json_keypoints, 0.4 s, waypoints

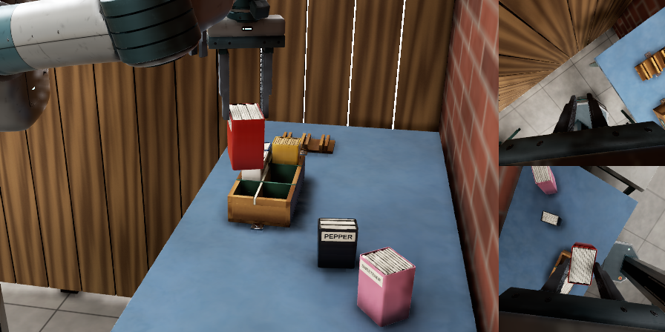R 528 -206 255, -1 -1 -100, -100 -5 1, 58. L 450 451 208, 0 0 -100, 72 -69 0, 26. Base. Camera 444 -1301 627, 8 91 -40, 100 -8 0
{"right": {"points": [528.3, -205.2, 375.4, 566.3, -204.1, 255.1, 488.8, -207.7, 255.6]}, "left": {"points": [449.8, 450.9, 328.0, 466.3, 434.9, 208.0, 432.8, 466.7, 208.0]}, "base": [0.0, 0.0, 0.000]}

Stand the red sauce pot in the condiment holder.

{"right": {"points": [607.0, -60.3, 345.6, 641.4, -69.1, 225.5, 572.1, -51.8, 225.6]}, "left": {"points": [449.7, 451.2, 327.9, 466.3, 435.1, 207.9, 432.8, 466.9, 207.9]}, "base": [0.0, 0.0, 0.001]}
